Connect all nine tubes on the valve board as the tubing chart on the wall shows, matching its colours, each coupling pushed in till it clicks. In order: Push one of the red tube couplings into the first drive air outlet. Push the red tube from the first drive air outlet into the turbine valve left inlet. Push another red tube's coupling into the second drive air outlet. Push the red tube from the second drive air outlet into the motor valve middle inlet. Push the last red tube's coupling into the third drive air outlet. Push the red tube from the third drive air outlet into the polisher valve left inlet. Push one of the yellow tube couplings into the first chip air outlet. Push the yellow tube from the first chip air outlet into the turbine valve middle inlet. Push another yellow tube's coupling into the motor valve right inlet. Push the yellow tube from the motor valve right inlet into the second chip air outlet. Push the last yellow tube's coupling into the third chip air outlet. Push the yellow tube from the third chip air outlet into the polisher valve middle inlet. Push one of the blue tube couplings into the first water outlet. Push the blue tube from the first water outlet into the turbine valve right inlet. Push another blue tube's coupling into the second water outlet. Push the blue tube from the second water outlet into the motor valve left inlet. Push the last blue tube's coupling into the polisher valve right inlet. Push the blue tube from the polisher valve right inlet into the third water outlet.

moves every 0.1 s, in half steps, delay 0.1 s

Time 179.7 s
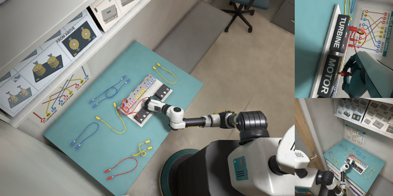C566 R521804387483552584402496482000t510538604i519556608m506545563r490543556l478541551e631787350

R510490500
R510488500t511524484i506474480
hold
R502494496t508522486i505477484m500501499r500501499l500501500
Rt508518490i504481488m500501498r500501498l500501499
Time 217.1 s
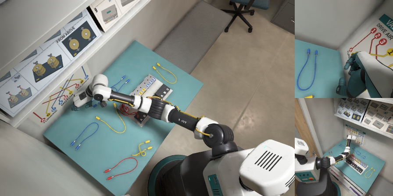C566 R425777357486599495410485458014t518527606i517567608m506544574r490540566l478539559e527751349

hold
hold
hold
R505510510494518498500
R510524522487536497500
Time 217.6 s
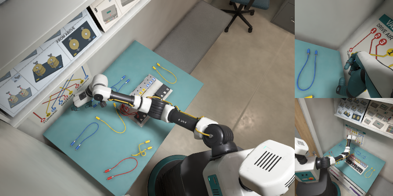C566 R425777358486599495410485458014t518527606i517567608m506544574r490540566l478539559e527751349

R515536534480552496500
R518540540477558496500
R521544542474562496500
R521544542473562498500
R524546542472562499500
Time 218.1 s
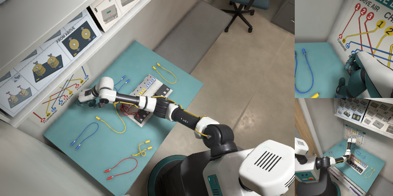C566 R428786366486598484401486501014t518527606i517567608m506544574r490540566l478539559e536756354

R527548542472562502500
R531548543470562503500
R533548545469562505500
R533546542472556505500
R531542535475550505500
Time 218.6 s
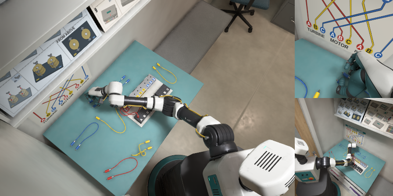C566 R433797375474592472414491549014t518527606i517567608m506544574r490540566l478539559e547762358

R527534526479540506500
R521526518483532507500
R512514511
R506502502497508500500
hold
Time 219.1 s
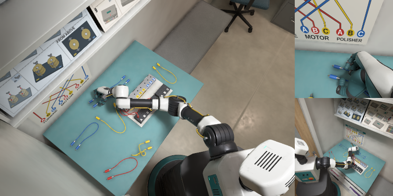C566 R439806383459585467437500578014t518527606i517567608m506544574r490540566l478539559e554765360

R503496497500500500500
hold
hold
R485518487500498500500t500503500i501496500
R471540475500496500500
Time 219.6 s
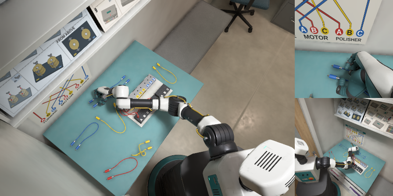C566 R439807383458585467438500579014t518527606i517567608m506544574r490540566l478539559e554765360

R470550471500496500500i500497500
R482542479t500500499i500498499
R493528486t500505498i500494498m500500498r500501498l501501498
R504514493t500500499i500498500m501500500r501500500l501500500
R507504495t500504499i501495499m500500498r500500498l501500499
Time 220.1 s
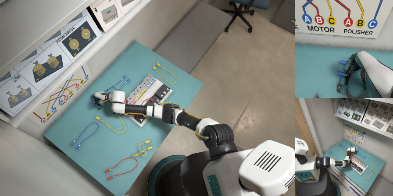C566 R434817378459585466436500577008t518530605i518562607m506544574r490540565l478539559e547769350

R508500494t500498501i500503501m500500501r500500501l500500501
R505500494r500500501l500500501
R504502495i499504501m500500502
Rt500499501
hold
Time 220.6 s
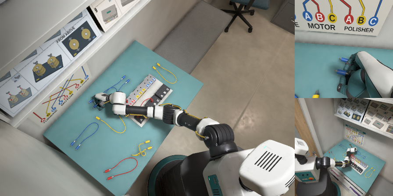C566 R434818378459585467437500577007t518531606i518563607m506543574r490540566l479539559e547770349

R503500500
hold
Rt499499501
Rr500500501
Rt499505500i500496500
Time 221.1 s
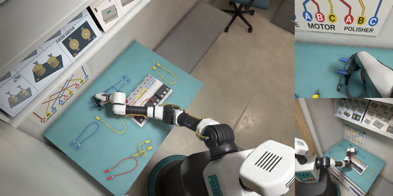C566 R435818378459585467436500577008t518531606i518563607m506543574r490540566l479539559e547769349

hold
Ri501495500
Ri501495500
Rt500498500i500499500
Rt500501499i500497499m500500498r500500498l500500499
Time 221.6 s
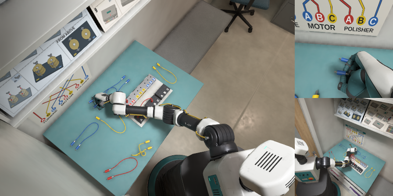C566 R435818378459585467437500577002t518534606i518559608m506543574r490540566l479539560e547769349

Rt500504498i501494497m500500497r500500497l500500497
Rt500506497m500500497l501500497
Rm500500497r500500497
R503500497t500506498i501494498m500500497r500500497l501501497
Rm500500497
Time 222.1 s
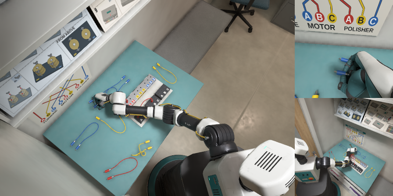C566 R434818378459585467437500577001t518534606i519558607m506544571r490540563l479539557e547769349

Rm500500497r500500497
Rm500500497r500500497l500500498
R501498496
R498484493t500506497i501494497m500500497r500501497l500500498
R489468485500498500500
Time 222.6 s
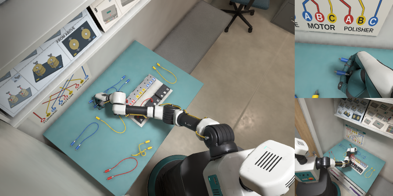C566 R435818378459585467437500577001t518535606i519557608m507544566r491540559l479540553e547769349

R467454468500494497500t500506498m500501497l500501499
R446452450501488493500t500504499i500497499r499501499
R431454424500480494500t500503499m500501501r499502500
R430460410500474497500m500500502r499501501l500500501
R439468402499472502500m500500503r500500502l500500502
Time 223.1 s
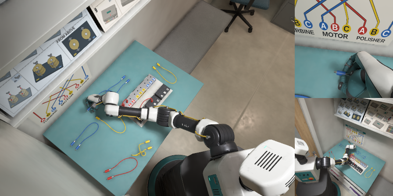C566 R425810368465586463431502572002t518534607i518557608m507545563r490542557l479541552e537766343

R451474404499474504500
R466482417500478506500
R476486434500482506500
R487490463500488503500
R496494483
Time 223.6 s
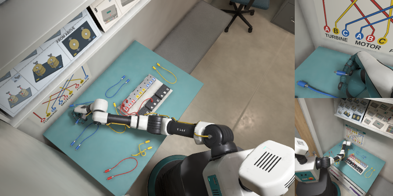C566 R413805347471585456417500556002t518534607i518558608m507545566r490542559l478541553e526763332

hold
hold
hold
R506462500502496504500
R506426500503492505500
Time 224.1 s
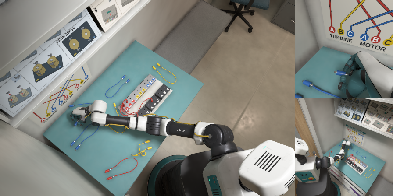C566 R412805345472585455416500554002t518534607i518558608m507545566r490542559l478541553e525762331

R511390499505488507500
R517372493505484507500
R523362491506482508500t500504498i501496498
R528360490508482509500
R532358488509482511500t500505497i501495497m500500499r500501499l500500499
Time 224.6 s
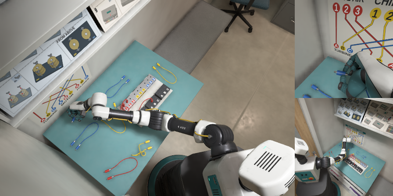C566 R415780344471585456411493545002t518534607i518558608m507545566r490542559l478541553e528761339

R534360485511482512500t500506497i501494497m500500498r500501498l500501498
R540362482509482514500m500500497
R547364480508482512500i501494497r500501498
R555370474506480511500
R563378464506478511500t501507497
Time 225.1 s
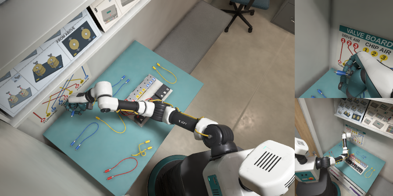C566 R423747341468585459407480531001t517534606i519557608m507545563r490543557l478542552e530754349

R573388450505476507500
R582402439503474503500
R590420427500470497500
R595436421498466490500
R601450418496464486500
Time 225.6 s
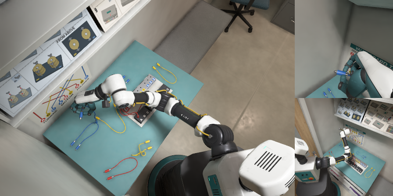C566 R441722329473586456404475510001t518535606i518557608m507545563r490543556l478542551e533745360

R603462418496466483500
R606472418497466482500
R606480420497466482500
R598486427497470482500
R588490436499474483500
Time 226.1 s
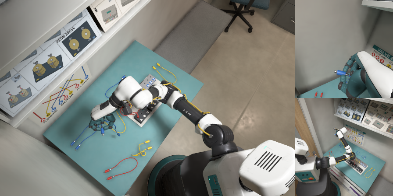C566 R468714309498587450402487483001t518535606i518557608m507545563r490543556l478542551e536737367

R574492445498478485500
R561492455498480487500
R547494464496484489500
R535496475498490493500t500505497l500500499
R519496485498494496500t500503498i501496498l501500500
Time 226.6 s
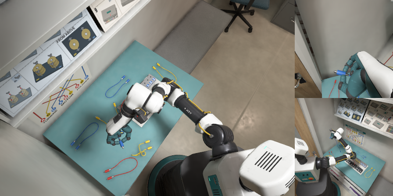C566 R486713297517585450406498465001t518535606i518557608m507545563r490543556l478542551e537734369

Rt500503499i501497499m500500501r500499501l501499501
R501496496t500503499m500500502r500499502l501499502
Rm500500503
Ri500497498r500500502
hold
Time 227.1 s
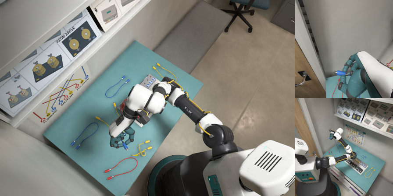C566 R488713295519585450407499463002t517534607i519557608m507544565r490542558l479541553e537733369

E504500
E523496
E555490
E587484
E609481
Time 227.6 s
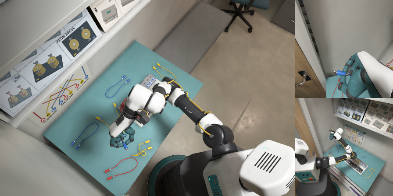C566 R489713295519585450407500463002t517534607i518557608m507545566r490542559l479541553e537733369

E614480
E599482
E567488
hold
hold
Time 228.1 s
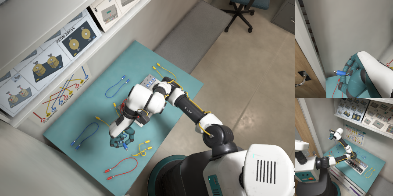C566 R488713295519585450407500463002t517534607i518557608m507545566r490542559l479541553e537733369

hold
hold
hold
hold
hold
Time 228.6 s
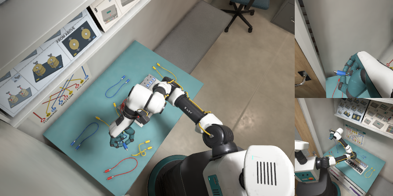C566 R488713295519585450407500463002t517534607i518557608m507545566r490542559l479541553e537733369

B498501496
B494504486
B489507473
B483510461
B478514449
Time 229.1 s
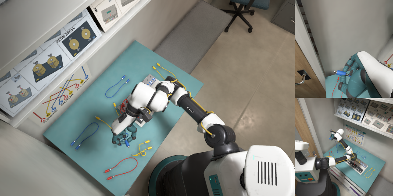C566 R492713299518584449406500467002t517534607i518557608m507545566r490542559l479541553e545733371

B475517441
B472518434
B470520428
B469521425
B469521426
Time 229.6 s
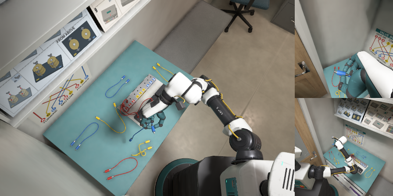C566 R520713315505584447401499490002t517534607i518557608m507545566r490542559l479541553e587733373

B469520427
B471519431
B475517438
B478515446
B482512457
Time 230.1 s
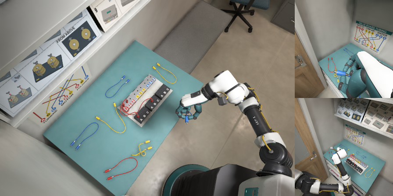C566 R555712325491584447401499516002t517534607i518557608m507545566r490542559l479541553e634733364

B486508469
B492505482
hold
hold
R493498499
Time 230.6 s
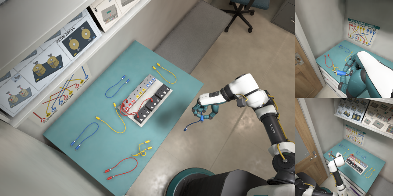C566 R568712326485585449404499526002t517534607i518557608m507545566r490542559l479541553e651733357

hold
hold
hold
hold
hold
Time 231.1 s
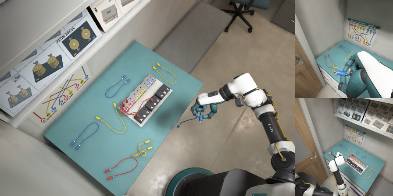C566 R568712327486585449403499526002t517534607i518557608m507545566r490542559l479541553e651733357

hold
hold
hold
hold
hold
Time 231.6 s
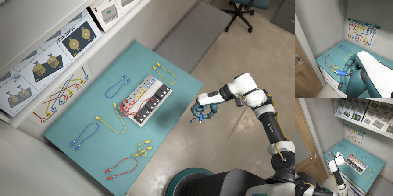C566 R567713327486585449403500526002t517534607i518557608m507545566r490542559l479541553e651733357

hold
hold
hold
hold
hold
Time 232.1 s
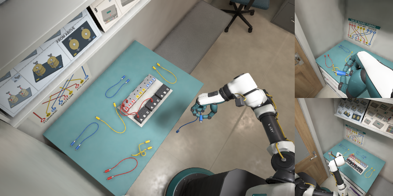C566 R567713327486585449403500526002t517534607i518557608m507545566r490542559l479541553e651733357

hold
hold
hold
hold
hold
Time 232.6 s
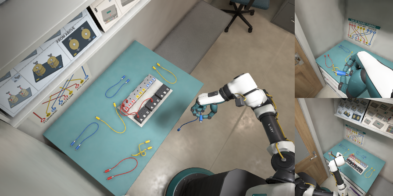C566 R568713327486585449403500526002t517534607i518557608m507545566r490542559l479541553e651733357

hold
hold
hold
hold
hold
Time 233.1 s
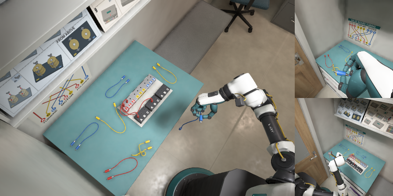C566 R568713327486585449403500526002t517534607i518557608m507545566r490542559l479541553e651733357

hold
hold
hold
R496496513500502500500
R494496530501504499500
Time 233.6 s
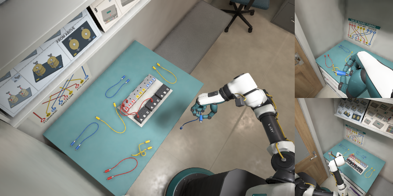C566 R568713327486585449403500526002t517534607i518557608m507545566r490542559l479541553e651733357

R492496550501506499500
R489496564503506500500
R490498584503510500500
R489498599501512501500
R491500615501514501500
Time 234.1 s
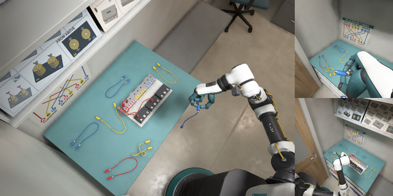C566 R566712341483585450405500531002t517534607i518557608m507545566r490542559l479541553e651732357

R496502625503516503500
R502508630503518503500t501505498l500500501
R509512631501520501500t501505497i501496498r500500499l501500500
R517518628500522500500t501506497m500500499r500500498l500500499
R524524621500524497500i501495498m500500498l500501498
